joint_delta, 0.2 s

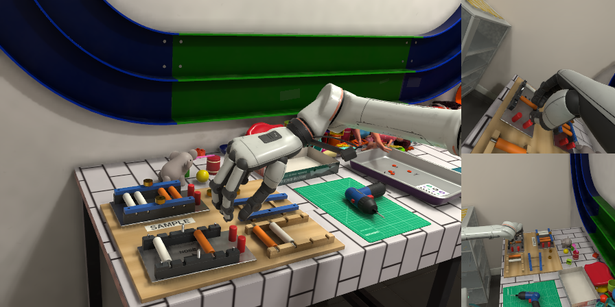R joints 2 2 94 30 87 -118, 574 185 106, 15 27 -95, 21 93 30, 20, tips 21 46 177, 34 87 179, 9 87 178, -14 57 88, -31 56 80. Torso joints 135. Camera -23 685 539, 73 -58 -37, -60 -80 7

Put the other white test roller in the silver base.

R552496488430576453499t499500500m500500500r500500502l501500504
